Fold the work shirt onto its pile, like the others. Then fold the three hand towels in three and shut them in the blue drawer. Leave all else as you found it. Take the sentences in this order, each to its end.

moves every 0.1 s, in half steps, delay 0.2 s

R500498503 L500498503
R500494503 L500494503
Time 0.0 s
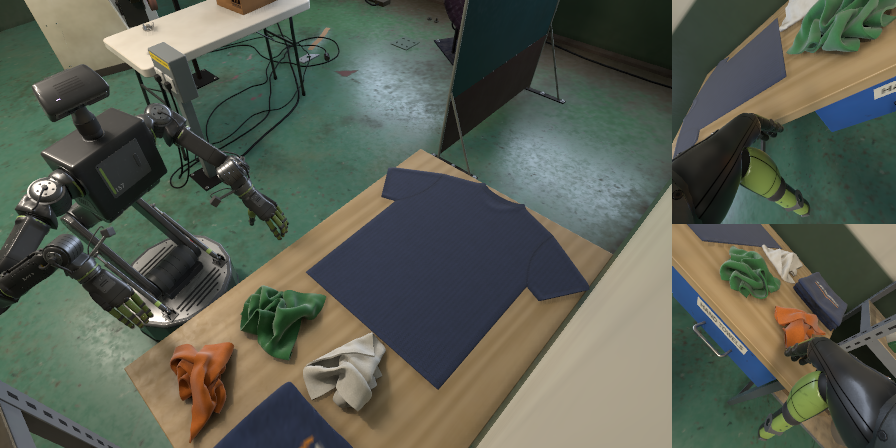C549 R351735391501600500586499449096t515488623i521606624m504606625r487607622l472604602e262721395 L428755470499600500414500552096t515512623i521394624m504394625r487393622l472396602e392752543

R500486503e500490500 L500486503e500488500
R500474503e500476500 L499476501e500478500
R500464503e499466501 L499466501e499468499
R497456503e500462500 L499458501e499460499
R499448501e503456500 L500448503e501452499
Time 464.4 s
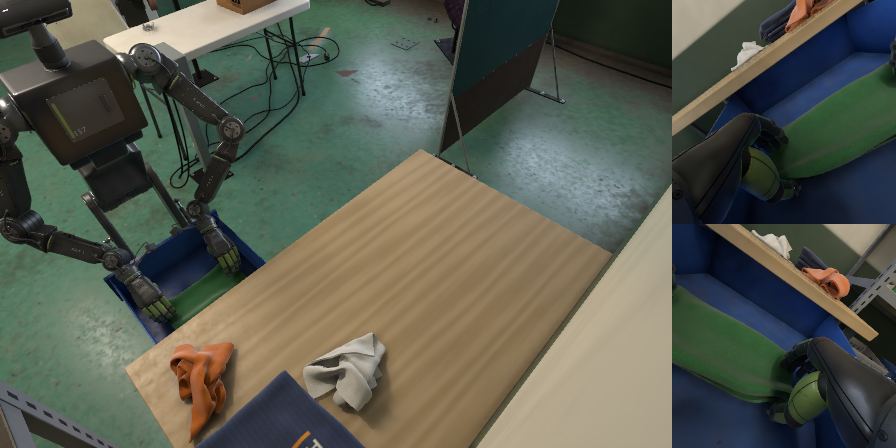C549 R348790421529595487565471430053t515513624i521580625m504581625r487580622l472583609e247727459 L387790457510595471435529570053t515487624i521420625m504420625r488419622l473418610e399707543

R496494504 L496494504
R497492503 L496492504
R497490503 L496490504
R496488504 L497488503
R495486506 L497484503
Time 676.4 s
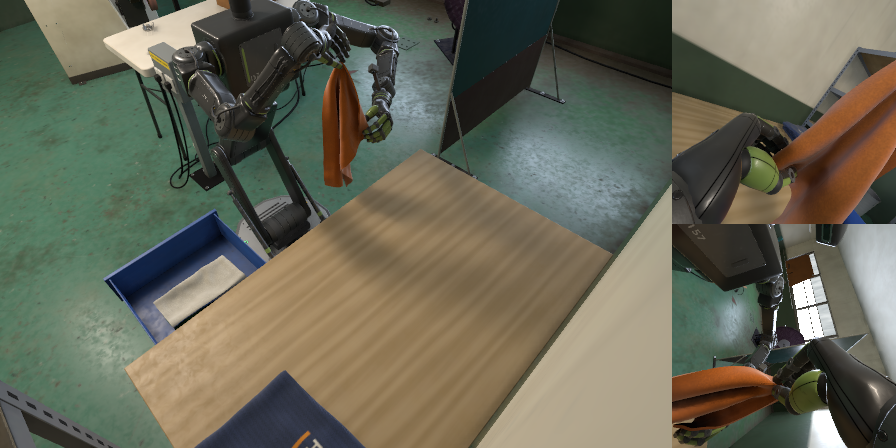C549 R493634511556577532482474595000t517536624i522551626m504546625r487547622l473549609e424655479 L510689508429524434437522575015t515470624i521440625m504440625r488440622l472441609e535681633

Lt500495500i500505500m500505500r500505500l500505500
Lt500495500i500506500m500505500r500505500l500505500
Lt500494499i500506499m500506499r500505500l500504500
Lt500492499i500508498m500506499r500505500
Lt500492498i499506498m500502499r500505500
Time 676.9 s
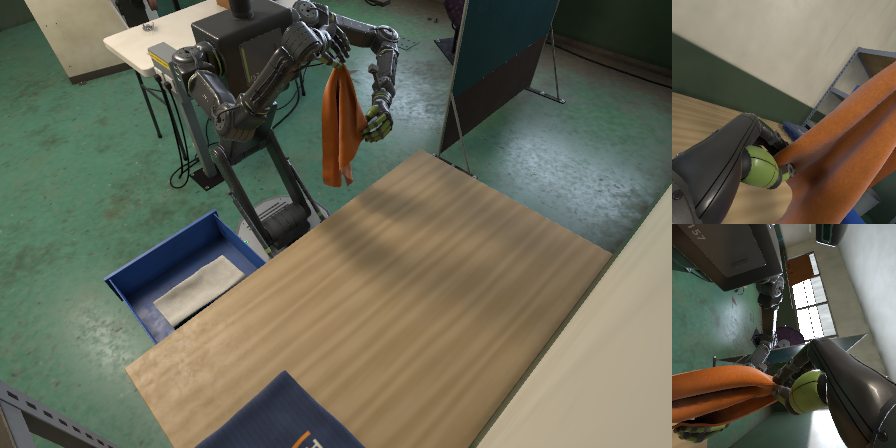C549 R493634511556577532482474595000t517536624i522551626m504546625r487547622l473549609e424655479 L510689508429524434437522575005t515466625i521446627m504447626r488448622l472449609e535681633

Lt502479493i498512496m501506497l500501500
Lt504466486i497519492m501510495
Lt505461481i498522490m501512494
hold
Li496522490
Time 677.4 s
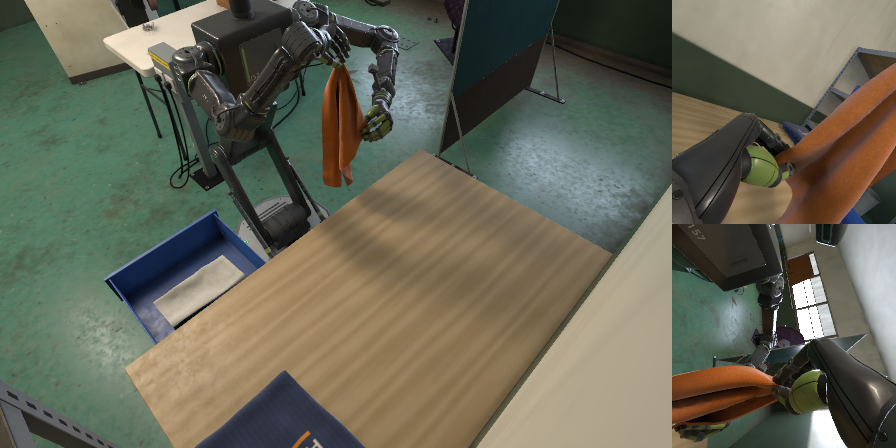C549 R493634511556577532482474595000t517536624i522551626m504546625r487547622l473549609e424655479 L510689508429524434437522575001t516464625i523449626m504448626r488453622l472451609e535681633

hold
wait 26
Le494514497
hold
Le493518499
L496498499e490524499
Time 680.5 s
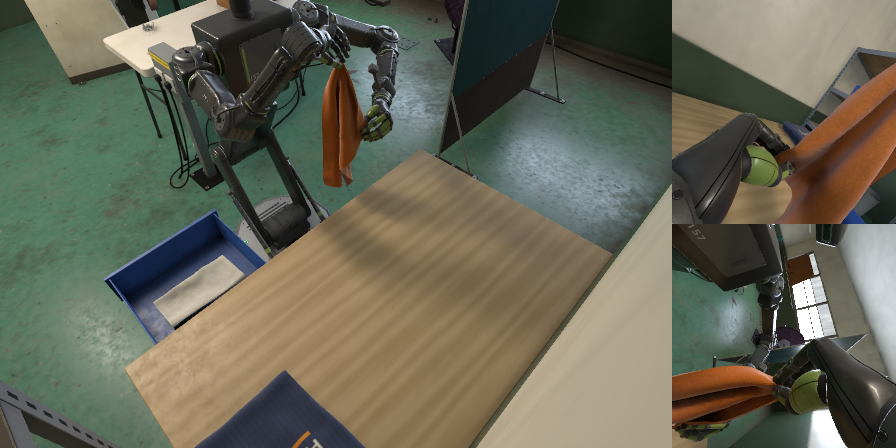C549 R493634511556577532482474595000t517536624i522551626m504546625r487547622l473549609e424655479 L510689508429524434437522575000t515464625i521448626m504449626r488453622l472451609e534682634

Le486532498
Le483536498
Le479542496
R494498497500502500500 L497496503500498497500e483532498
R491498495500504500500 L499494504501496496500e493510502
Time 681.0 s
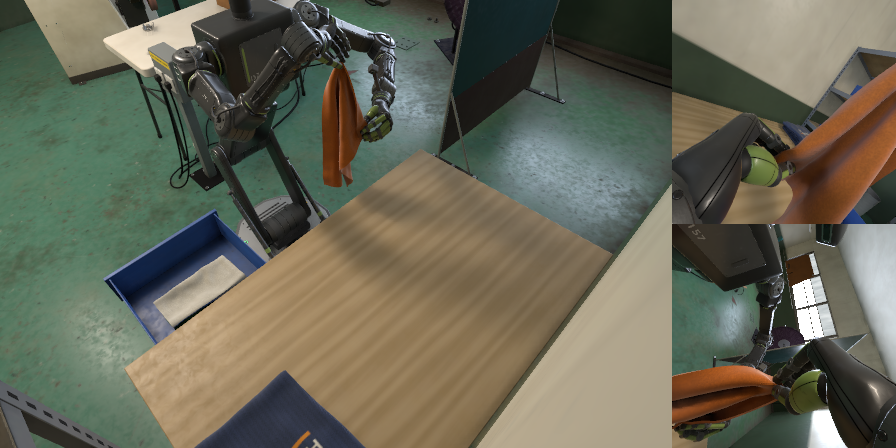C549 R493634511556577532482474595000t517536624i522551626m504546625r487547622l473549609e424655479 L510689508429524434437522575000t515464625i521448626m504449626r488453622l472451609e531688634

R487498491500508500500 L500490506504496490500
R484498485500512500500 L504488507505494486500
R482500481500514500500 L507486510505492483500e504490507
R481502479501514499500 L506484511505492483500e500498506
R481502479501516499500 L506484511505490483500e496506504
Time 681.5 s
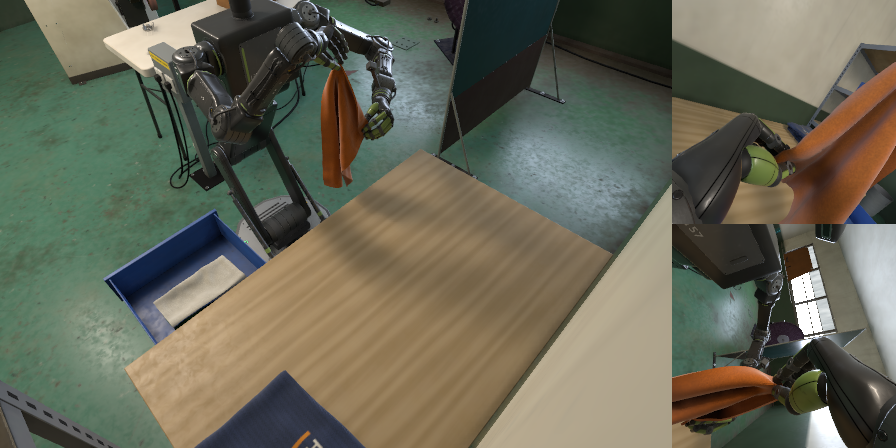C549 R492634509557577529487473596000t517536624i522550626m504546625r487547622l473549609e421656477 L511688509433530432436524573000t515464625i521448626m504449626r488453622l472451609e530690635

R482502481500516500500 L505484510506490481500e496508502
R484502479500516500500 L505482510505492480500e497504500
R484504479500516500500 L507482510505492480500
R484506479500516500500 L507482510506490481500
R485506481500516500500 L505480510506490481500
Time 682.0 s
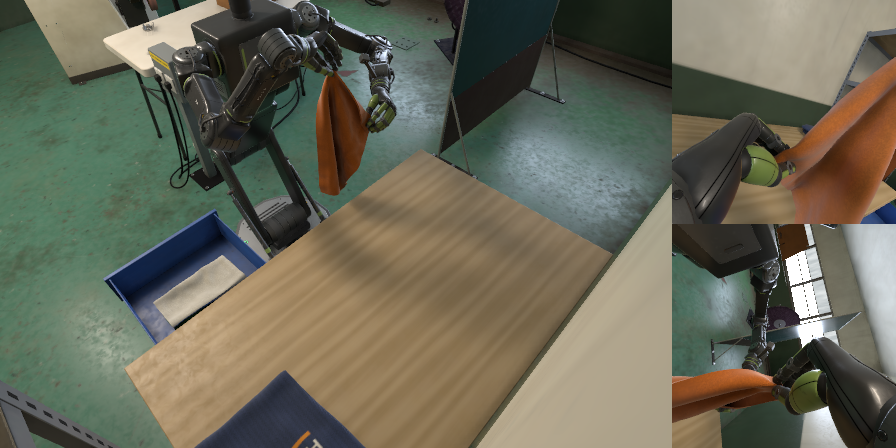C549 R488635503561576521501473596000t516536624i522550626m504546625r487547622l473549609e414659474 L514685511445544429435531569000t515464625i521448626m504449626r488453622l472451609e529691637

R485506481500516500500 L505480510506490481500
R485506483501516499500 L505478510506490481500
R487506482500516500500 L503478508505492480500
R487508482501516501500 L503478508505492480500
R487508482500516500500 L503478508506490481500
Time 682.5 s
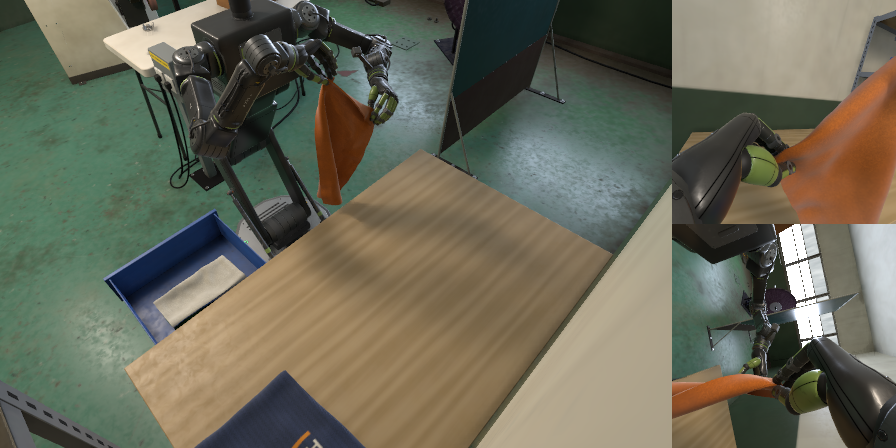C549 R485637497564576512516472595000t516536624i522550626m504546625r487547622l473549609e406663471 L517680514461556427434538565000t515464625i521448626m504449626r488453622l472451609e530690636

R488508481500516500500 L500478508506490481500
R488510483500516500500 L502478507506492481500
R488510483500516500500 L502478507506492481500
R490510485501516499500 L502478507506490481500
R491510483500518500500 L500476508506490481500
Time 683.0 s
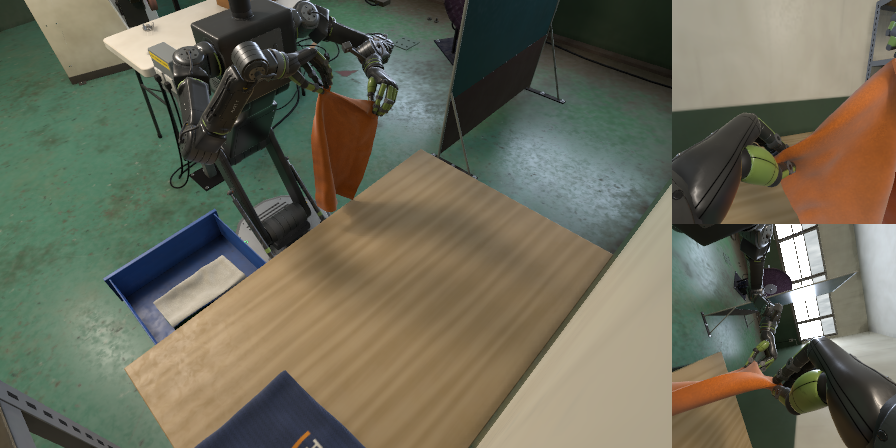C549 R482640492564576503530472591000t516536624i522550626m504546625r487547622l473549609e399666470 L519675516477566428437546562000t515464625i521448626m504449626r488453622l472451609e531688634

R491510483500516500500e473508497 L500476508505490483500
R492512485500516500500e473506497 L499476507504492481500
R492512485500516500500e474508498 L500476506505492480500
R492512485500516500500 L499474504506490481500
R494512486500516500500 L499474504506490481500
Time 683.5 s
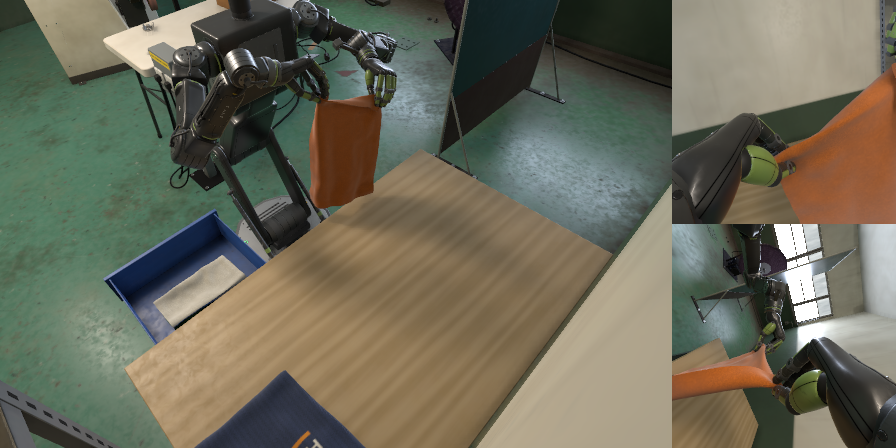C549 R481644487564576493543471585000t516536624i522550626m504546625r487547622l473549609e392668469 L520670517495572430440554559000t516464625i521448626m504449626r488453622l472451609e533685629

R494514486500518500500 L499474504506490481500
R494512486500516500500 L497474506506492481500
R495512487500516500500 L496476504505492483500
R495510490500514500500 L499480504505492486500
R496508493500510500500 L500484503504494490500
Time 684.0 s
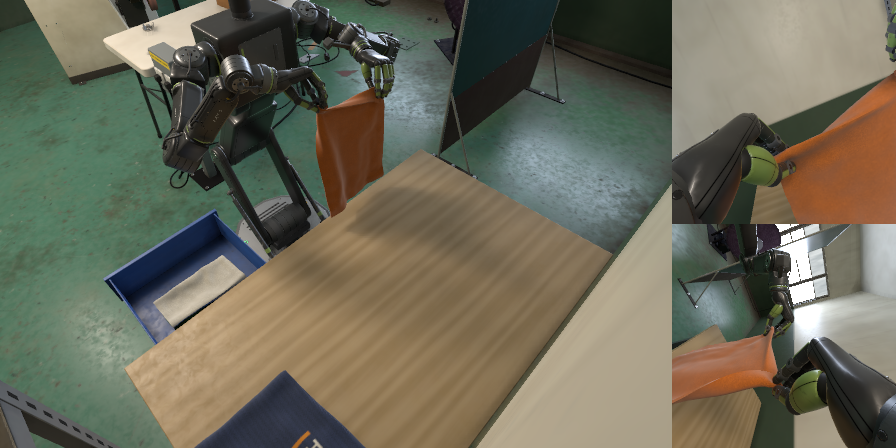C549 R480648482563576485555470578000t516536624i522551626m504546625r487547622l473549609e387671469 L520663518514575435445560558000t516463625i521448626m504449626r488453622l472451609e536682620

R497504494499506501500 L500490503503496494500
hold
L502496504
hold
hold
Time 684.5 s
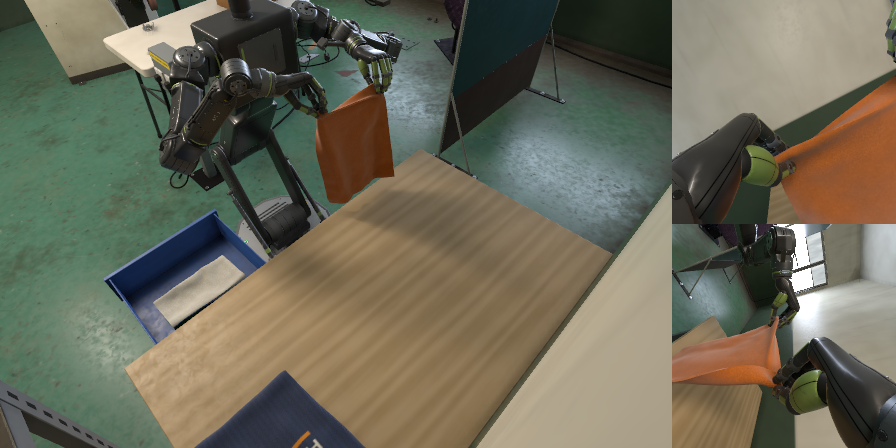C549 R480650481561576480561470574000t516536624i522551626m504546625r487547622l473549609e385672469 L520660518523575438447563557000t516463625i521448626m504449626r488453622l472451609e536679615

hold
hold
hold
hold
hold
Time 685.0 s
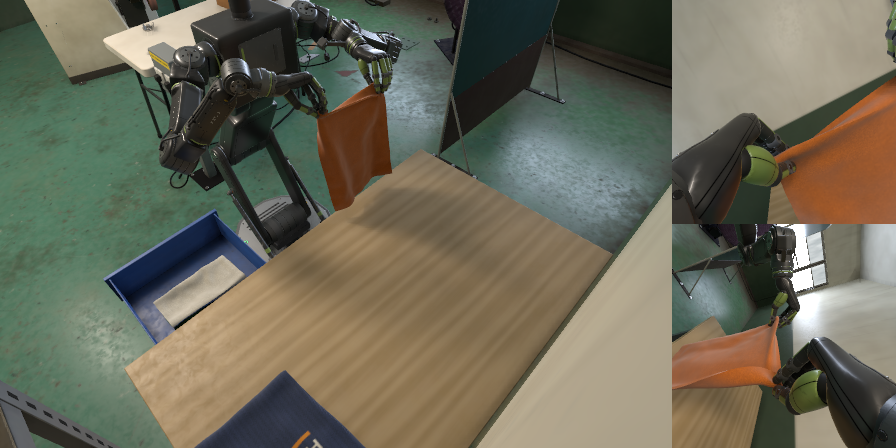C549 R480650481561576480561470574000t516536624i522551626m504546625r487547622l473549609e385672469 L520660518523575438447563557000t516463625i521448626m504449626r488453622l472451609e536679615

hold
hold
hold
hold
hold
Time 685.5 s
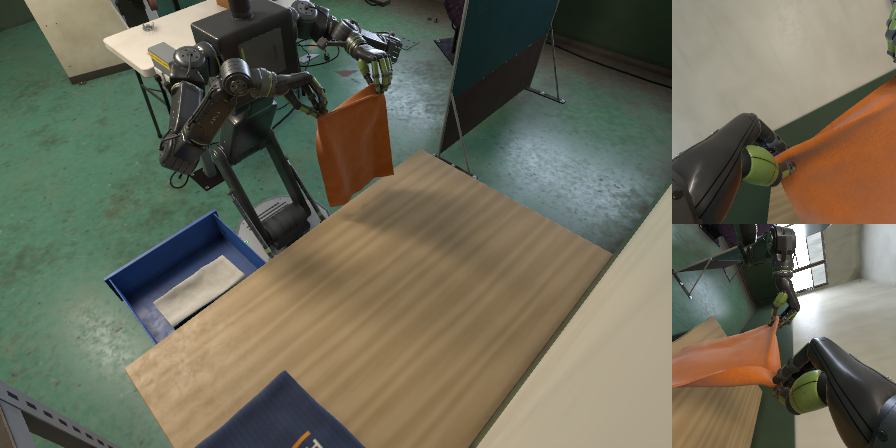C549 R480650481561576480561470574000t516536624i522551626m504546625r487547622l473549609e385672469 L520660518523575438447563557000t516463625i521448626m504449626r488453622l472451609e536679615

hold
hold
hold
hold
hold
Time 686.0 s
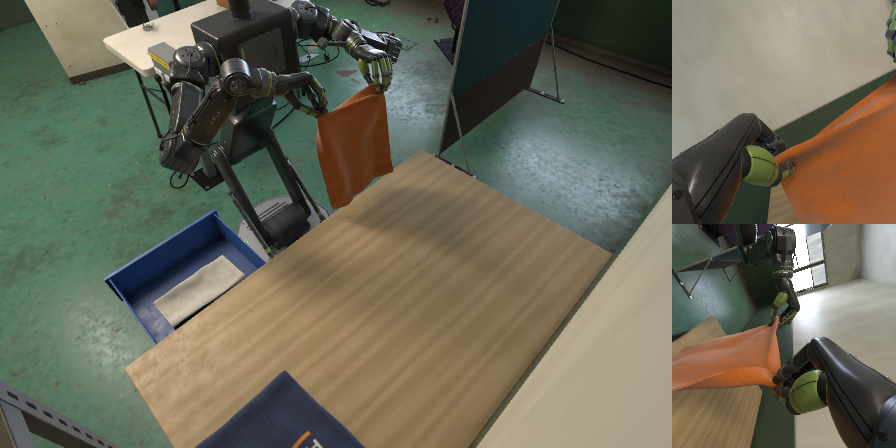C549 R480650481561576480561470574000t516536624i522551626m504546625r487547622l473549609e385672469 L520660518523575438447563557000t516463625i521448626m504449626r488453622l472451609e536679615

hold
hold
hold
hold
hold
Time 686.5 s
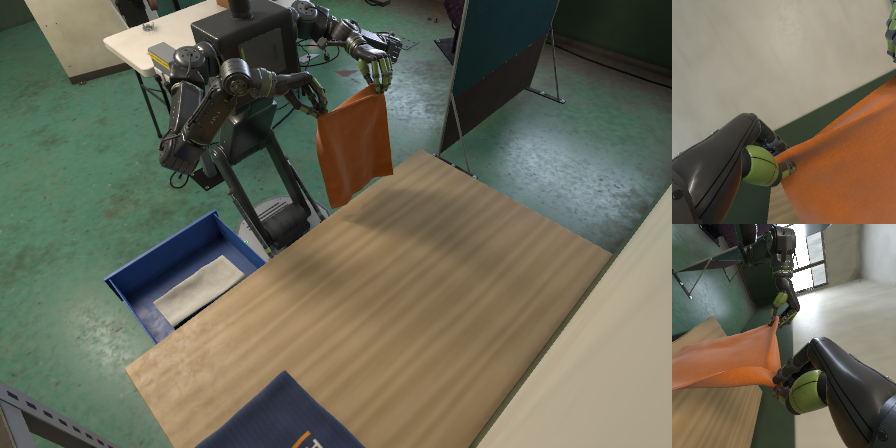C549 R480650481561576480561470574000t516536624i522551626m504546625r487547622l473549609e385672469 L520660518523575438447563557000t516463625i521448626m504449626r488453622l472451609e536679615

hold
hold
hold
hold
hold
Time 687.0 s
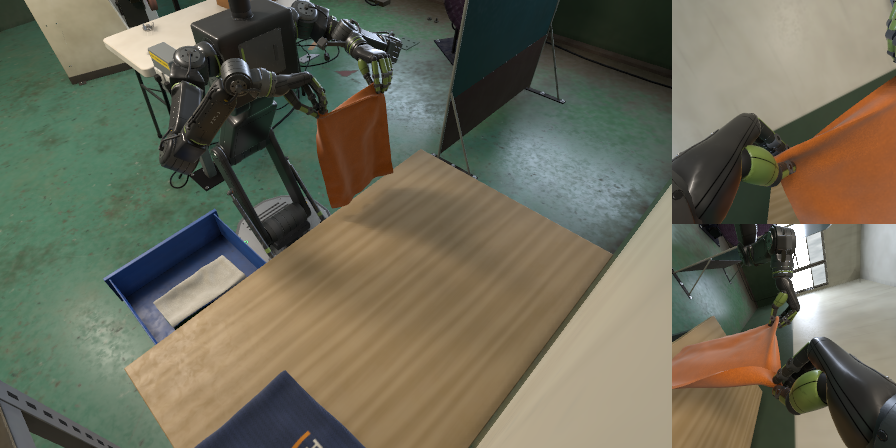C549 R480650481561576480561470574000t516536624i522551626m504546625r487547622l473549609e385672469 L520660518523575438447563557000t516463625i521448626m504449626r488453622l472451609e536679615

hold
hold
hold
hold
hold
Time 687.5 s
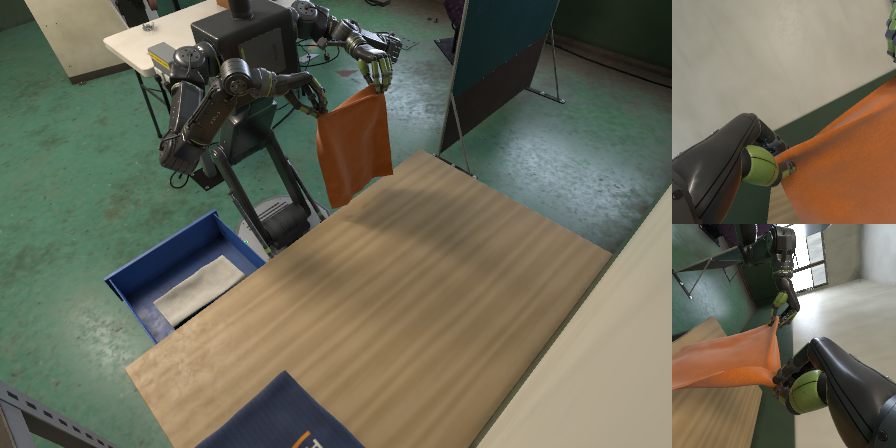C549 R480650481561576480561470574000t516536624i522551626m504546625r487547622l473549609e385672469 L520660518523575438447563557000t516464625i521448626m504449626r488453622l472451609e536679615

hold
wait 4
R493498504 L497498509503500500500
R489498509 L492496512504500501500
R485498516 L483492515507500504500e505484491
R482498522 L479492519510498507500e505478483
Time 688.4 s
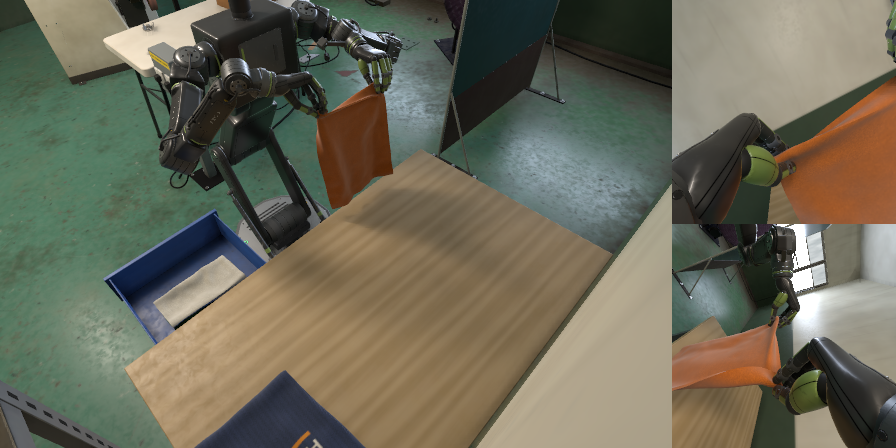C549 R479650481561576480561470574000t516536624i522551626m504546625r487547622l473549609e384672469 L520660518523576439447562557000t516464625i521448626m504449626r488453622l472451609e536679615

R480500525 L477492522510498507500e505480483
R478500523499502501500 L475494521510500507500
R478500523 L477496522510500507500
R478500523 L479496522510498507500
R478502523500500500500 L479498522510498507500
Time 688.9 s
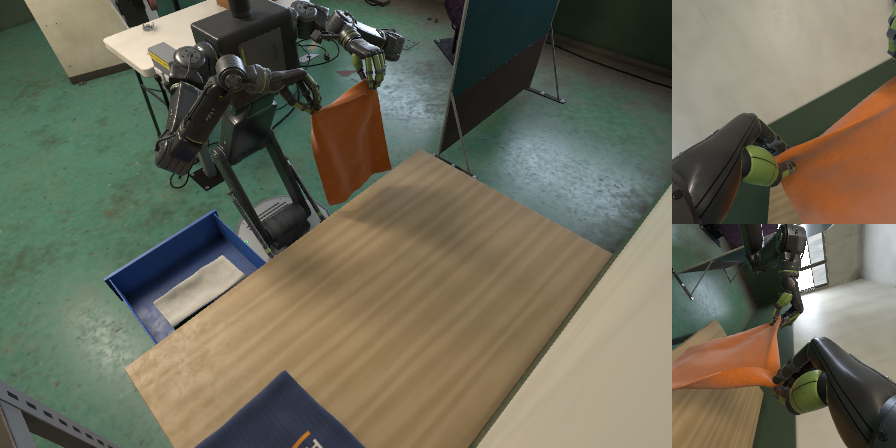C549 R475651486561576479562471573000t516537624i522550626m504546625r487547622l473549609e381672469 L515659523520581445444555562000t516464625i521448626m504449626r488453622l472451609e538675611

R478504523 L477500522510500507500
R477504525 L477504522510500507500
R477504525 L479504522509498505500e506478497
R482504519 L484504517507500504500e506476503
R489502514 L489502514506500503500e506480505
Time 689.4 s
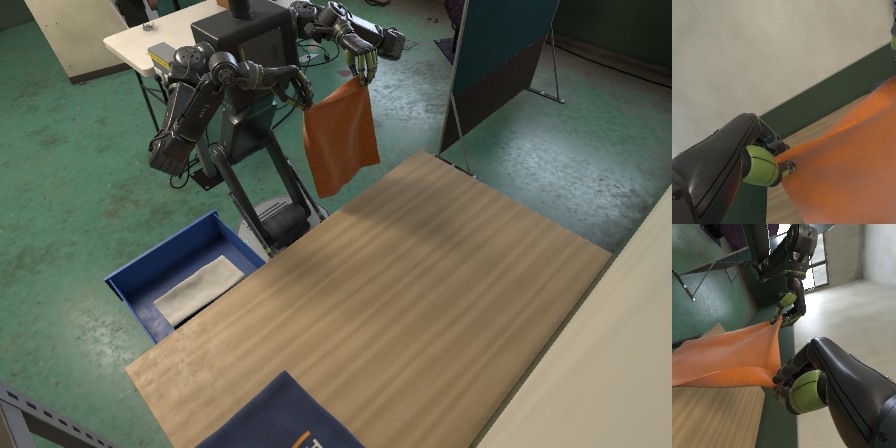C549 R470652492561576479562471573000t516537624i522550626m504546625r487547622l473549609e376673469 L509660528515587453440546566000t516464625i521448626m504449626r488453622l472451609e538672606

R495500509 L495502509503500503500e502488504
Le500496503
hold
hold
hold
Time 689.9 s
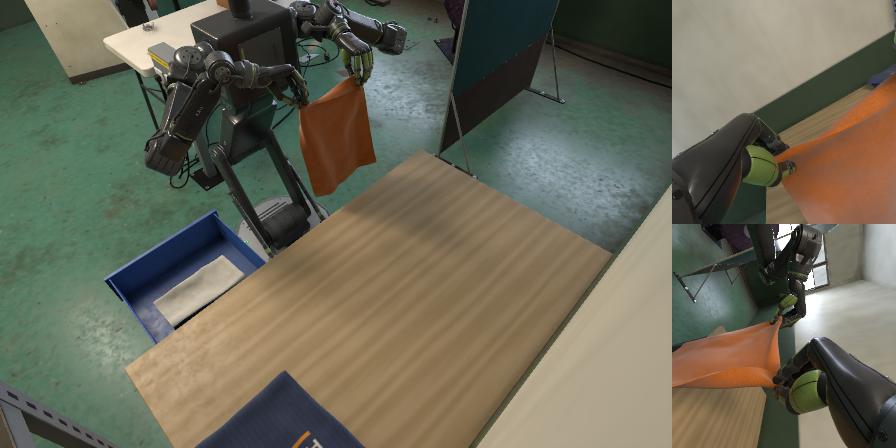C549 R467653495561576479562471573000t516537624i522550626m504546625r487547622l473549609e374674470 L506661531513589457438541567000t516464625i521448626m504449626r488453622l472451609e539667607

hold
hold
hold
hold
hold
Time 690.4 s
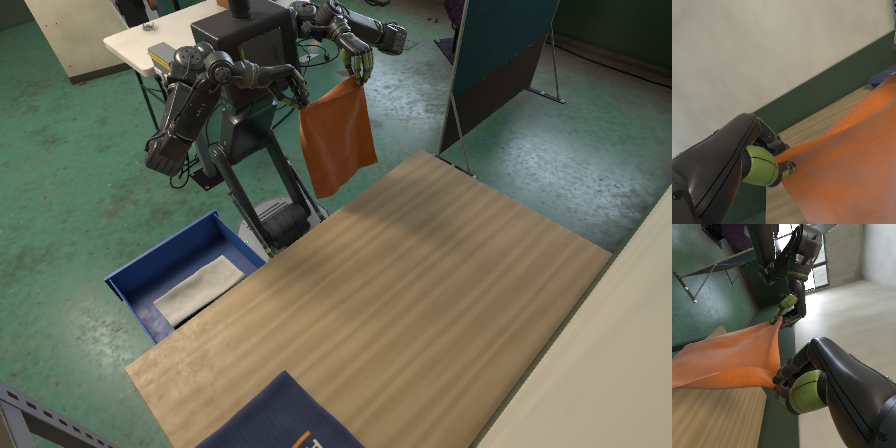C549 R467653495561576479562471573000t516537624i522550626m504546625r487547622l473549609e374674470 L506661531513589457438541567000t516464625i521448626m504449626r488453622l472451609e539667607

hold
hold
hold
hold
hold
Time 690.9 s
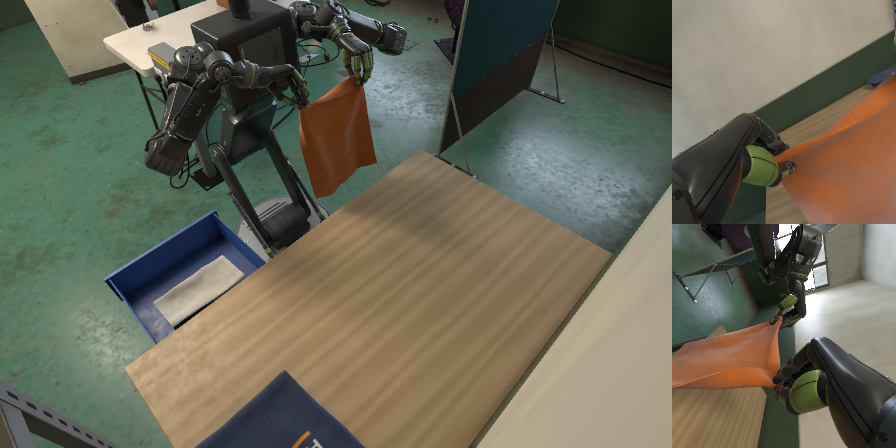C549 R467653495561576479562471573000t516537624i522550626m504546625r487547622l473549609e374674470 L506661531513589457438541567000t516464625i521448626m504449626r488453622l472451609e539667607

hold
hold
hold
hold
hold
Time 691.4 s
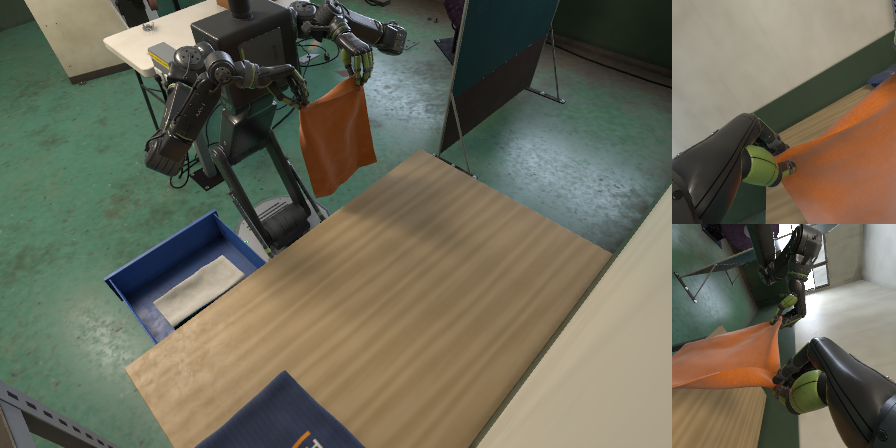C549 R467653495561576479562471573000t516537624i522550626m504546625r487547622l473549609e374674470 L506661531513589457438541567000t516464625i521448626m504449626r488453622l472451609e539667607

hold
hold
R497504503 L497504503501500501500
R497512503 L497512503e503494514
R497520503 L497520503503500503500e505490521
R499526504 L497524503503500503500e502500516
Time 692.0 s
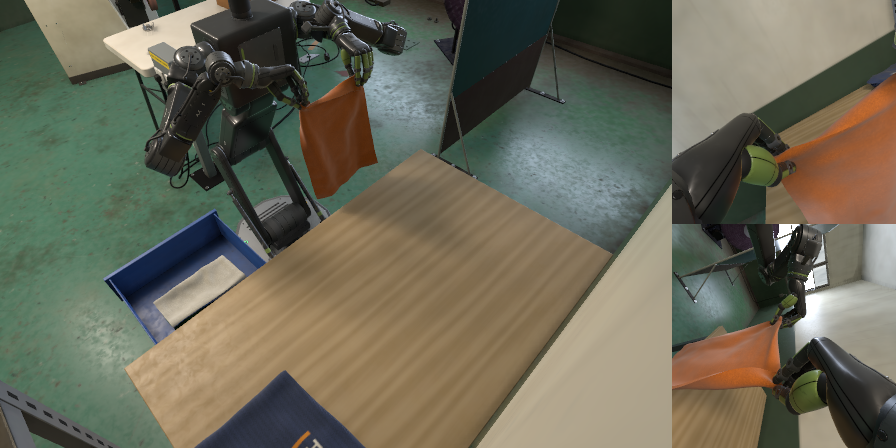C549 R467653495561576479562471573000t516537624i522550626m504546625r487547622l473549609e374674470 L506661531513589457438541567000t516464625i521448626m504449626r488453622l472451609e539668607

R499530504 L497528503503500503500e497514509
R499532504 L496532502503500503500e497518509
R497534503 L496534502504500504500
R497534503 L499532501504500504500
R499534504 L499532501504500504500
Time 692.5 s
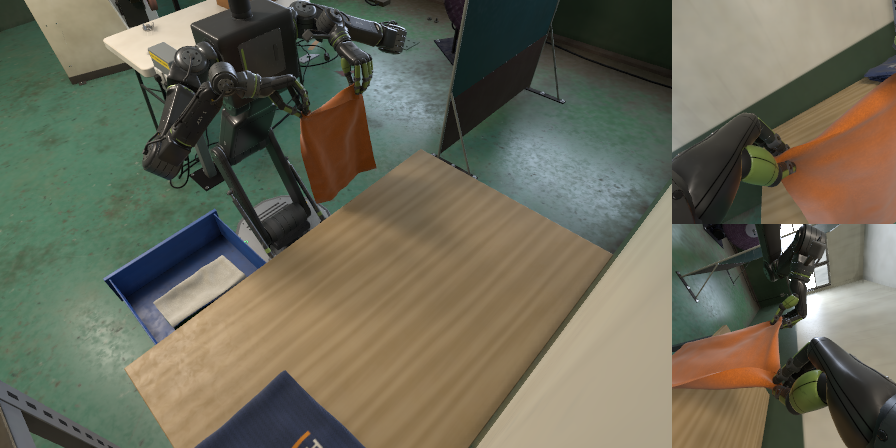C549 R467661496561576479562471573000t516537624i522550626m504546625r487547622l473549609e370678472 L506669531511591460437538568000t516464625i521448626m504449626r488453622l472451609e539669611

R499532504 L499532501503500503500
R499532504 L499534501503500503500
R500532503 L499532501504500504500
R499534501 L499532501504500504500
R497534503 L499532501503500503500
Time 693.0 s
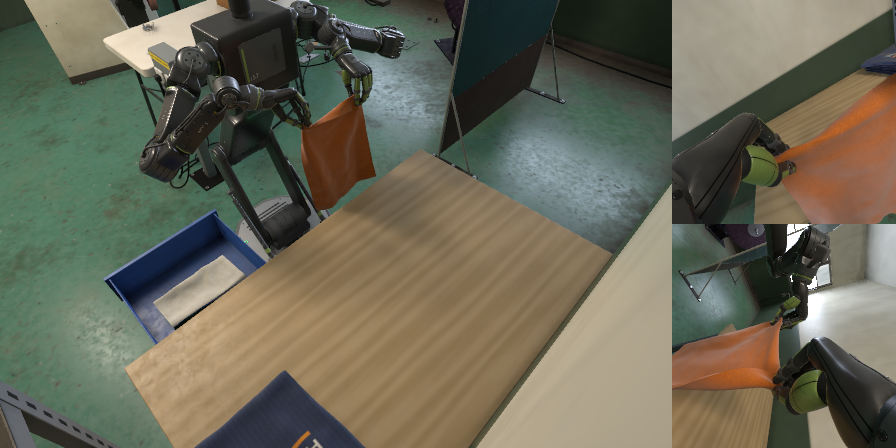C549 R467670496561576479562471573000t516537624i522550626m504546625r487547622l473549609e365683475 L505679531508593463436533569000t516464625i521448626m504449626r488453622l472451609e538674613

R497536503 L499534501
R500536503 L499536501501500501500
R501538501 L500538500
R503540497 L503540500
R504538496 L504538498
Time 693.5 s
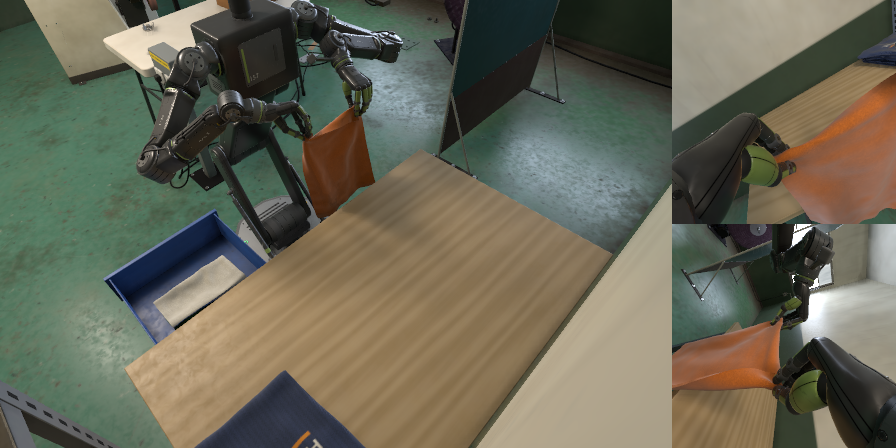C549 R467680496561576479562471573000t516537624i522550626m504546625r487547622l473549609e361688478 L505688531506594466435530570000t516464625i521448626m504449626r488453622l472451609e537679617

R503536497 L504536496
R504532496 L504532496
R505526494 L506526497
R508516494 L508518494499500499500
R511510491 L511510488497500497500
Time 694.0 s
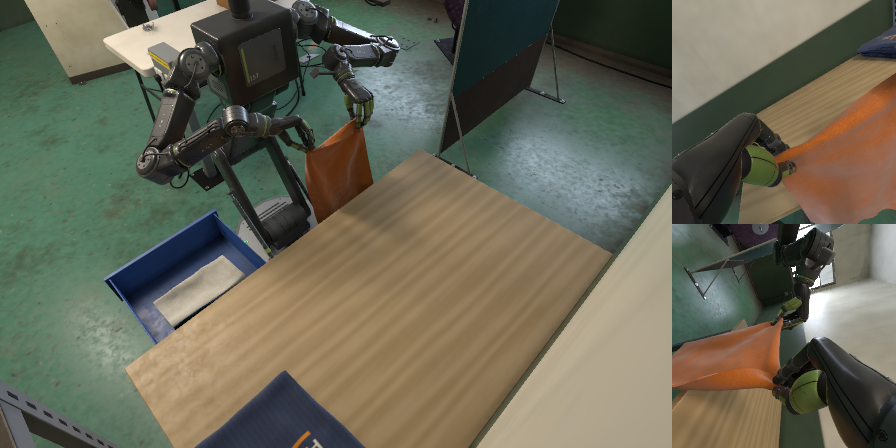C549 R468691494561576479562471573000t516537624i522550626m504546625r487547622l473549609e358692481 L506699529505594466435529570000t516464625i521448626m504449626r488453622l472451609e535684621

R516506482 L516508482496500496500
R522504477 L521506478496500496500
R525504474 L523506475496500496500
R526504472 L527504474494500495500
R526502472 L526504475496500496500
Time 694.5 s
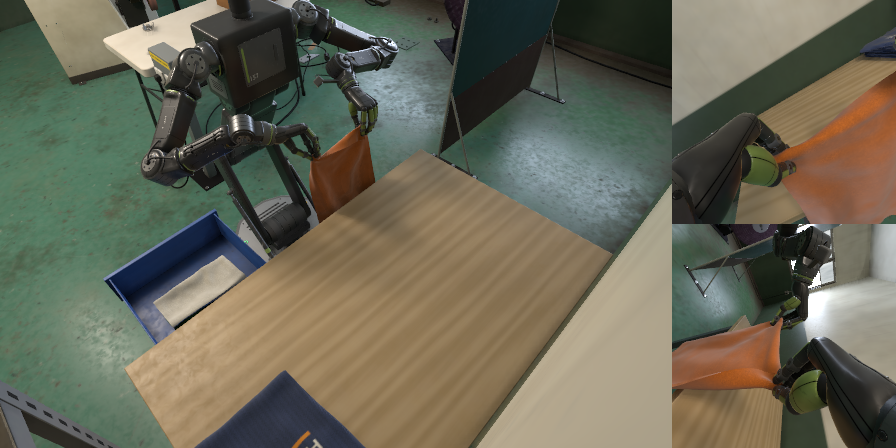C549 R473694490561576479562471573000t516537624i522550626m504546625r487547622l473549609e362694481 L511703525508593464436533569000t516464625i521448626m504449626r488453622l472451609e534686622

R525502474500502500500 L523504475496500496500
R522504477501504499500 L521502478496500496500
R522504477501506499500 L519504480496500496500
R522504477503506497500 L519502480
R522502477503508497500 L521504481497500497500
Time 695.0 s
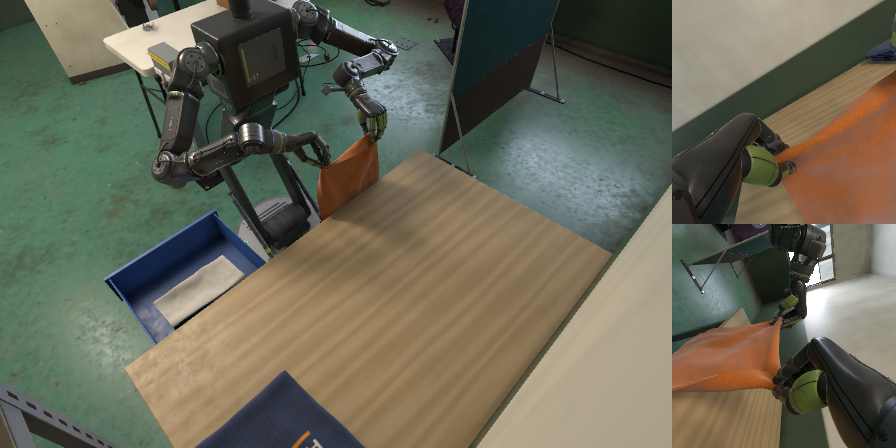C549 R480696483561577479563470572000t516537624i522550626m504546625r487547622l473549609e369695480 L518704518511591460437538568000t516464625i521448626m504449626r488453622l472451609e533687621

R522502477501508499500 L521502481496500496500
R522504477501506499500 L518502481
R521504478503506500500 L516502483496500499500
R519502480503506500500 L515502484496500499500
R515500484501506499500 L512502490497500497500
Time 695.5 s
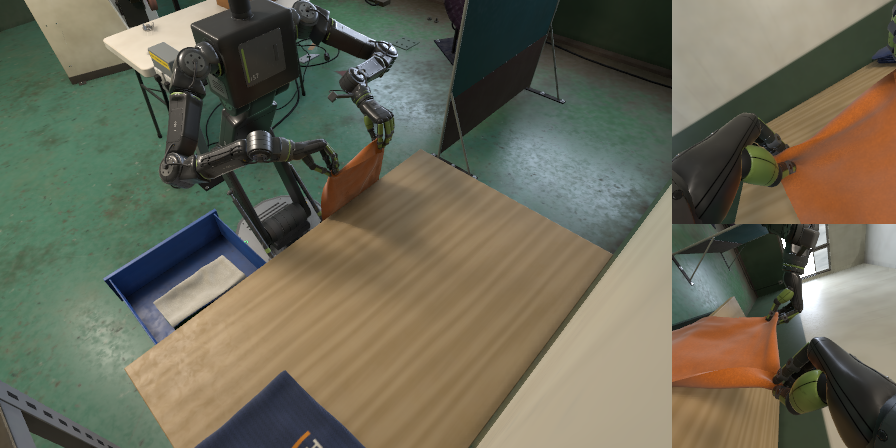C549 R486698476561576477566468567000t516537624i522550626m504546625r487547622l473549609e374696480 L523706512514590458438541567000t516464625i521448626m504449626r488453622l472451609e533688619

R511500491 L508500494e501494496
R504500496 L503498497
hold
hold
hold
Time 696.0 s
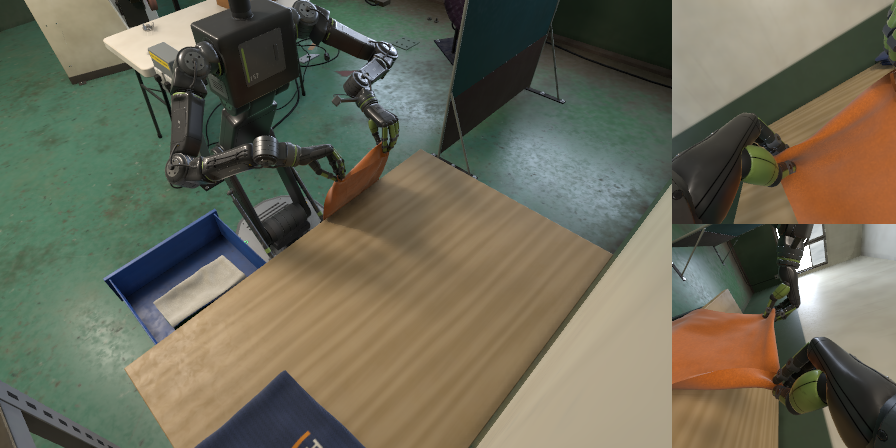C549 R490698472560576476569466565000t516537624i522550626m504546625r487547622l473549609e378696480 L526707508515589456439543566000t516464625i521448626m504449626r488453622l472451609e533688617

hold
hold
R500496503 L500496503
L502496504
R500498503
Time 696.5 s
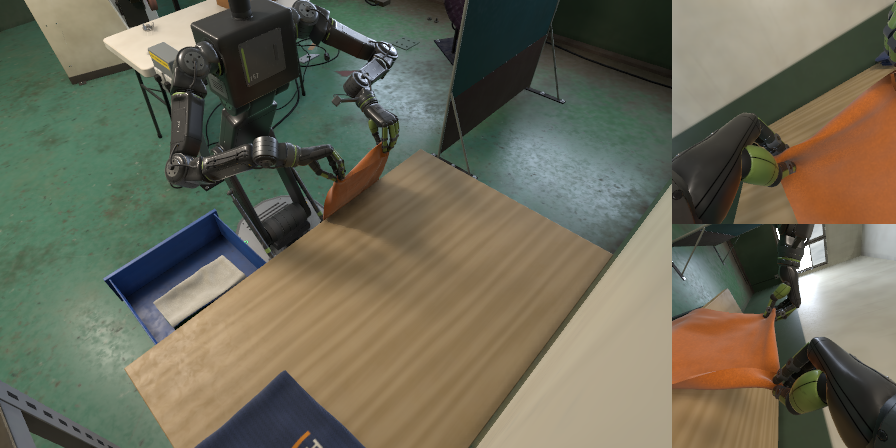C549 R490699471560576476569466565000t516537624i522550626m504546625r487547622l473549609e378696480 L526706508515589456439543566000t516464625i521448626m504449626r488453622l472451609e533688617

hold
hold
L499498501
hold
hold
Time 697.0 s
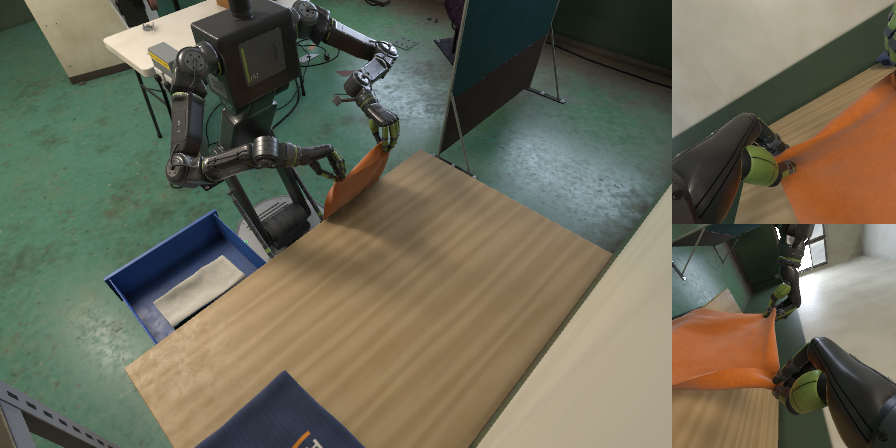C549 R490699472560576476569466565000t516537624i522550626m504546625r487547622l473549609e378696480 L527706509515589456439543566000t516464625i521448626m504449626r488453622l472451609e533688618

hold
hold
hold
hold
hold
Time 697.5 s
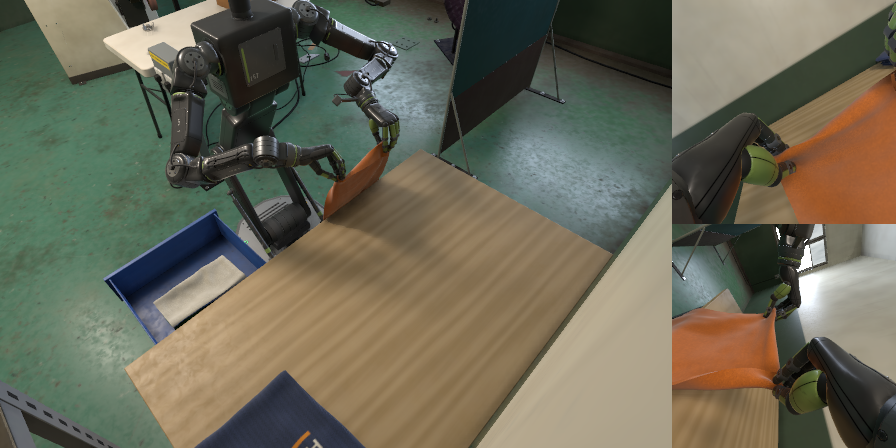C549 R490699472560576476569466565000t516537624i522550626m504546625r487547622l473549609e378696480 L527706508515589456439543566000t516464625i521448626m504449626r488453622l472451609e533688618

hold
hold
hold
hold
hold
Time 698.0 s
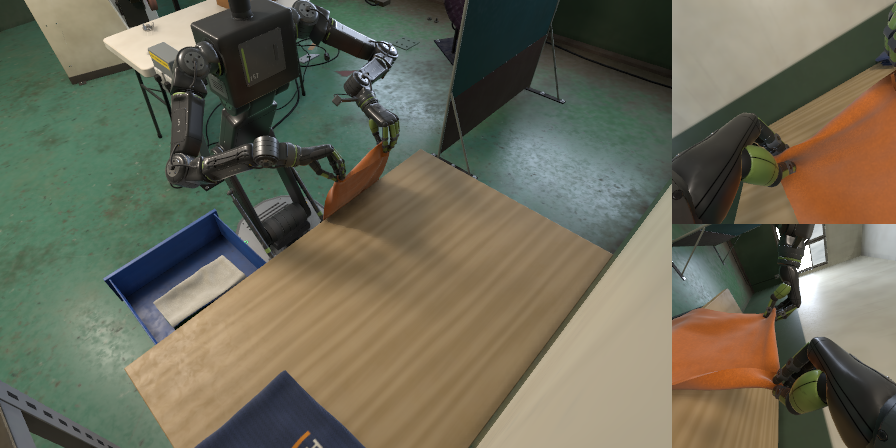C549 R490699472560576476569466565000t516537624i522550626m504546625r487547622l473549609e378696480 L527706508515589456439543566000t516464625i521448626m504449626r488453622l472451609e533688618

hold
hold
hold
hold
hold
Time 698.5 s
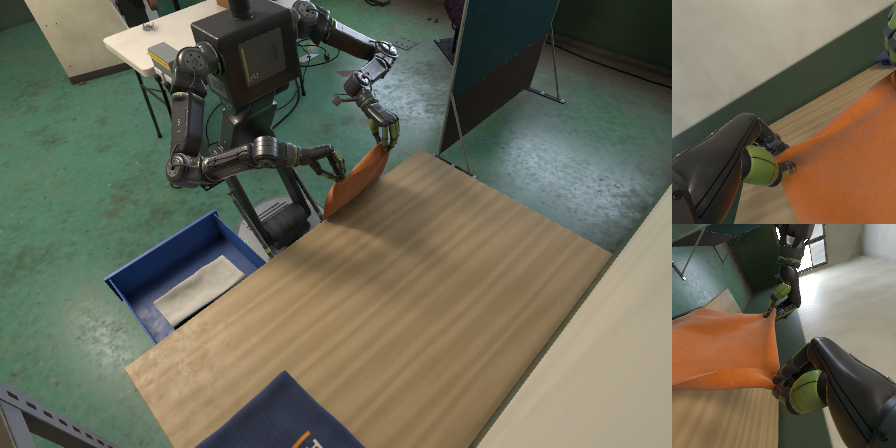C549 R490699472560576476569466565000t516537624i522550626m504546625r487547622l473549609e378696480 L527706508515589456439543566000t516464625i521448626m504449626r488453622l472451609e533688618

hold
hold
hold
hold
hold
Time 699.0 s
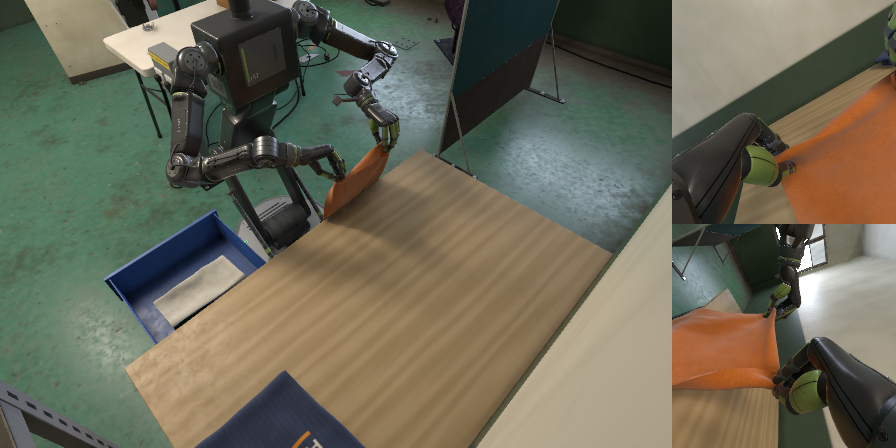C549 R490699472560576476569466565000t516537624i522550626m504546625r487547622l473549609e378696480 L527706508515589456439543566000t516464625i521448626m504449626r488453622l472451609e533688618

hold
hold
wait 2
R503500497501502499500 L503500497
R508502491503506500500 L507502493499500499500
R514504485504508498500 L511504488
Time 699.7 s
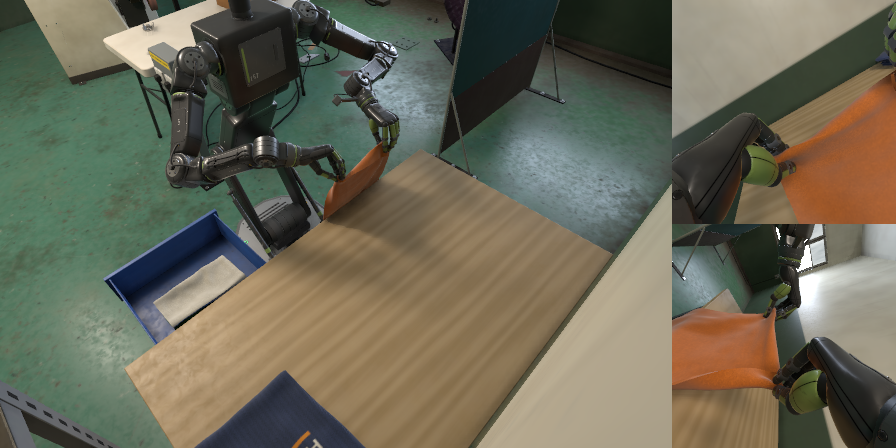C549 R490699472560576476569466565000t516537624i522550626m504546625r487547622l473549609e378696480 L527706508515589456439543566000t516464625i521448626m504449626r488453622l472451609e533688618

R518506484504510498500t504532485 L514508485499500499500
R519510480504512498500 L516510482
R519510480504512498500 L516510483499500499500
R519512480506512497500 L516510483497500497500
R521512478506514497500 L516512483
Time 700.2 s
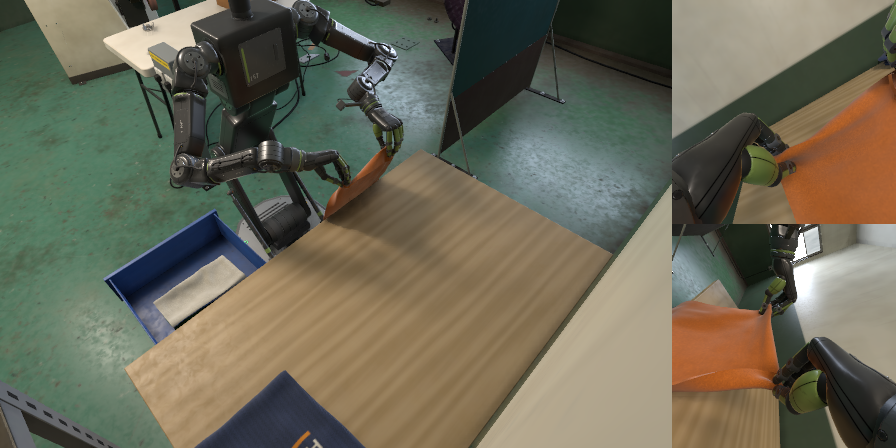C549 R494701467559577474573463558000t515537624i522550626m504546625r487547622l473549609e381697481 L530709505516588455439544566000t516464625i521448626m504449626r488453622l472451609e532689616

R519512480506514497500 L516512483497500497500
R519512480506512497500 L516512483
R519514480504512498500 L516514483
R518514481504514498500 L516514483497500497500
R518516481506514497500 L515514484e498502487
